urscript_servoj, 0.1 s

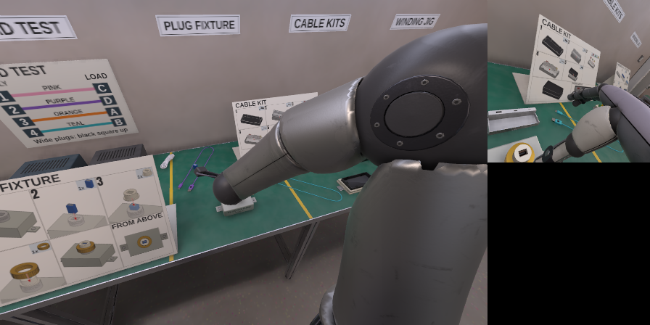R joints 166 10 9 132 74 51 -20, 482 -225 967, 46 -8 -88, 41 -86 29, 81, tips 13 -11 103, 20 89 104, 5 90 105, -9 34 55. Torso joints 673. Base. Camera 125 -42 1356, 67 -37 -64, -48 -88 0
servoj([2.8927, 0.1682, 0.1657, 2.3005, 1.2910, 0.8885, -0.3423])
rq_move(0)
set_thumb([0.013, -0.011, 0.103])
set_index([0.020, 0.089, 0.104])
set_middle([0.005, 0.090, 0.105])
set_ring([-0.009, 0.034, 0.055])
set_torso([0.673])
set_base([0.000, 0.000, 0.0000])

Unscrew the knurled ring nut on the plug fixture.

servoj([2.8390, 0.1598, 0.1872, 2.2323, 1.4266, 0.9016, -0.4130])
rq_move(55)
set_thumb([0.013, 0.001, 0.104])
set_index([0.020, 0.074, 0.105])
set_middle([0.005, 0.077, 0.105])
set_base([0.000, 0.000, 0.0005])
